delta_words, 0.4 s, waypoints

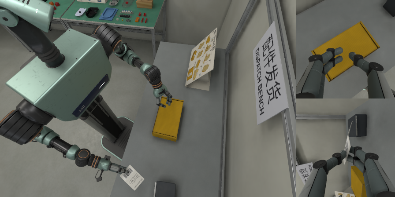R -197 875 35, 90 34 -26, -33 94 9, 0, tips 0 -6 145, 12 10 148, -12 7 146. L 39 864 418, 31 87 -39, -78 0 -63, 13, tips 0 16 146, 12 -14 146, -12 -14 147. Base. Camera 1076, -8 88 47, 100 9 0

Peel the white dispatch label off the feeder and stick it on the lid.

R right 1 up 1 away 2t500503499i500496499m500496498 L right 1 away 2 tipaway 0 open 1i500500500m500499500 B462612473
